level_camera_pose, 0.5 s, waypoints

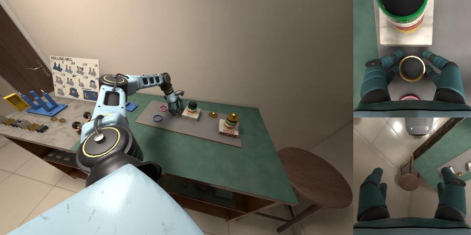R 345 65 28, 0 100 0, -59 0 80, 112, tips 19 -66 131, 19 66 131, -19 66 131, -19 -66 131. L 12 504 595, 41 90 -15, -35 0 -94, 35, tips 18 27 130, 19 -25 130, -19 -36 131, -19 35 131. Base. Head 54 44. Camera 536, 0 69 72, 100 0 0
R586516257500600500441500580112t500500500i500500500m500500500r500500500 L503626399541590485465500406035t500500500i500500500m500500500r500500500 B500500500 E500500

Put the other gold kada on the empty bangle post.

L508605398541590486467500405047t500505501i500492501m500506500r500495500
